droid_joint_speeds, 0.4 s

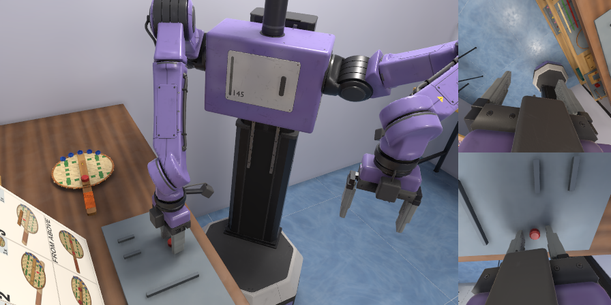R joints 129 -13 14 91 6 -42 69, 514 -92 23, 0 0 -100, -59 -81 0, 45. L joints 151 53 32 105 -31 -95 60, 478 317 225, 0 0 -100, 0 -100 0, 94. Torso joints 715. Base. Camera 1048 184 712, -79 -22 -58, -31 95 6

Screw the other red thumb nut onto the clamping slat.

[0.00, 0.00, 0.00, 0.00, 0.00, 0.00, 0.00, 0.99, 0.00, 0.00, 0.00, 0.00, 0.00, 0.00, 0.00, 0.00, 0.000, 0.000, 0.000, 0.000]
